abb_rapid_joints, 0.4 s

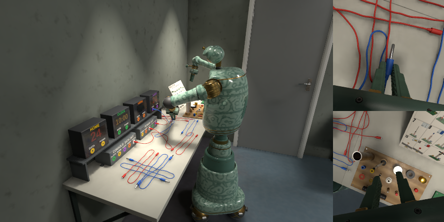R joints 55 87 -28 98 139 -122 17, 409 -502 355, 20 15 -97, 60 -80 0, 29. L joints 75 7 -98 79 92 -64 6, 452 -89 64, 3 -38 -93, -100 -8 0, 12. Torso joints 353. Base. Camera -164 1469 753, 38 -86 -34, -92 -40 -2
T_ROB_R: MoveAbsJ [55.4,87.0,-28.1,98.2,139.5,-121.8,17.4], vmax, fine, tool0;
T_ROB_R: g_MoveTo 29.4;
T_ROB_L: MoveAbsJ [75.0,7.1,-97.9,79.0,92.4,-63.7,5.7], vmax, fine, tool0;
T_ROB_L: g_MoveTo 12.2;
Set_torso [352.7];
Set_base [0.0,0.0,0.0];

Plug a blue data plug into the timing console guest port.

T_ROB_L: MoveAbsJ [73.9,5.9,-98.0,76.8,91.9,-63.0,4.6], vmax, fine, tool0;
T_ROB_L: g_MoveTo 0.1;
